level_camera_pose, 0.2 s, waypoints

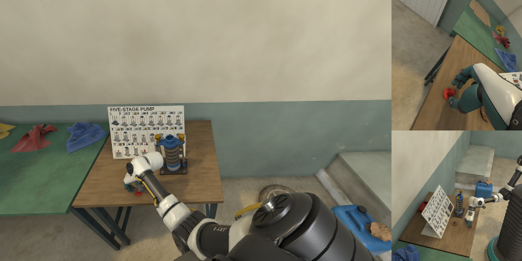R -278 717 405, 0 100 0, -100 0 7, 27, tips 15 26 124, 24 68 126, 6 68 126, -10 40 66, -21 39 59. Base. Head -42 41. Camera 756, 0 65 76, 100 0 0
R430679351500600500400500507027t500500500i500500500m500500500r500500500l500500500 B500500500 E500500

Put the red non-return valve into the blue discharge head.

R430681351500600500400500507023t500501500i500498500m500498500r500500501
